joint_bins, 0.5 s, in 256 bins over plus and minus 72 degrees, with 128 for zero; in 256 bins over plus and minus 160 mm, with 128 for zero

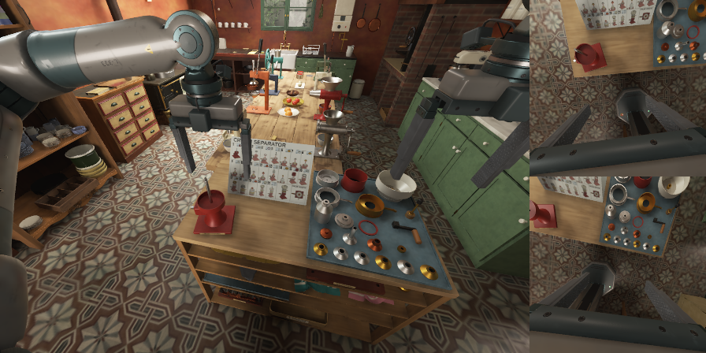R joints 129 50 -99 118 -58 98 -112, 460 -252 1382, 0 0 -100, 0 -100 0, 128. L joints 111 42 -87 118 -68 97 -102, 491 181 1315, 0 0 -100, 0 -100 0, 128. Torso joints 880. Base. Head 9 40. Camera 139 12 1614, 75 12 -65, 16 -99 0

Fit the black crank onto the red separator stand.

128 128 128 128 128 128 128 255 128 128 128 128 128 128 128 255 128 189 94 157 128 128
